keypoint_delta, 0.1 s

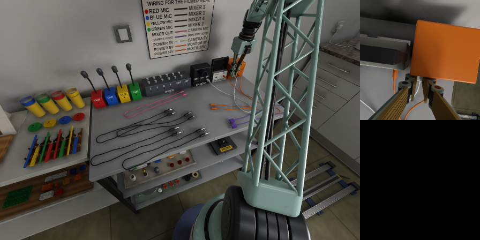R 399 546 975, -2 100 6, 93 0 36, 14. Base. Head -22 47. Camera 607, 0 74 68, 100 0 0

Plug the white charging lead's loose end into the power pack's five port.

R500500499488500496511500504 B500500500
